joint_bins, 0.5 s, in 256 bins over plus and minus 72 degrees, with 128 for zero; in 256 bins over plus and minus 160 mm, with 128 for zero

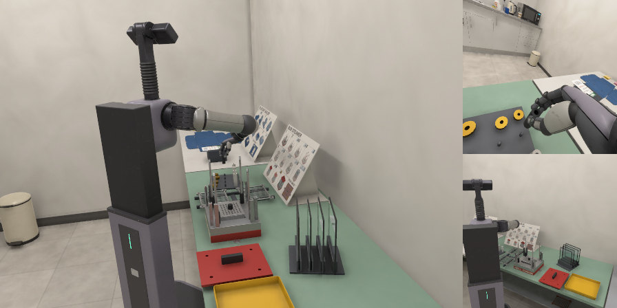R joints 74 36 89 73 -54 -66 -46, 475 -31 902, -43 9 -90, 20 98 0, 10, tips 13 29 104, 20 50 105, 5 52 106, -8 34 50. Torso joints 827. Base. Camera -1048 -1221 1503, 77 57 -29, 58 -81 -6

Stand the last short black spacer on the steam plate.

131 129 128 130 129 127 130 0 127 127 128 128 128 128 128 128 128 128 129 127 128 128 128 128
